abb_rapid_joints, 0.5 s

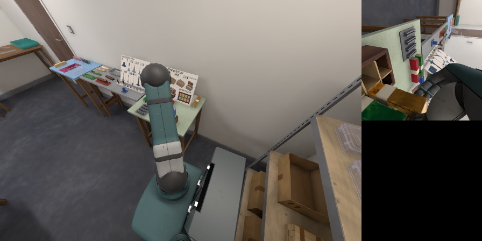R joints 52 38 118 -31 -66, 408 -485 175, -11 -75 -65, 99 -9 -7, 28, tips 15 25 124, 24 68 125, 6 68 125. Torso joints 708. Base. Head -64 50. Camera -26 104 855, 28 -58 -77, -90 -44 0
MoveAbsJ [52.0,37.7,117.8,-31.4,-65.9], vmax, fine, tool0;
g_MoveTo 27.7;
Set_thumb [14.9,25.3,124.2];
Set_index [23.8,67.9,125.0];
Set_middle [6.3,68.0,124.6];
Set_torso [708.0];
Set_base [0.0,0.0,0.0];
Set_head [-64.0,50.1];

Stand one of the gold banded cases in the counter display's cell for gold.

g_MoveTo 47.5;
Set_thumb [15.0,15.5,124.4];
Set_index [23.8,77.9,125.4];
Set_middle [6.4,77.9,125.0];
Set_base [0.2,0.0,0.0];
